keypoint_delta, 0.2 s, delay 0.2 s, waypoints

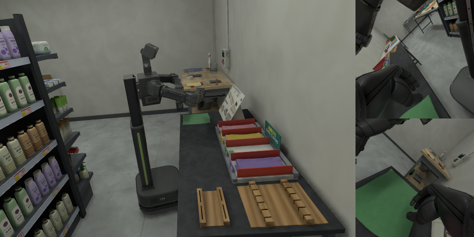R 126 648 1859, 0 100 3, 5 -3 100, 14, tips 13 26 105, 18 53 106, 4 53 105, -11 53 102, -23 55 92. L -58 648 1868, -1 100 -3, 4 3 100, 14, tips 12 -26 105, 18 -53 105, 3 -53 105, -11 -53 103, -23 -55 92. Base. Camera 782, -4 37 93, 100 10 0

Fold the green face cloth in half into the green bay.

R500500498501501504501500504t500500500i500500500m500500500r500500500l499499501 L501500500499501505499501496t500500500i500500500m500499500r500500500l500500500 B467584499
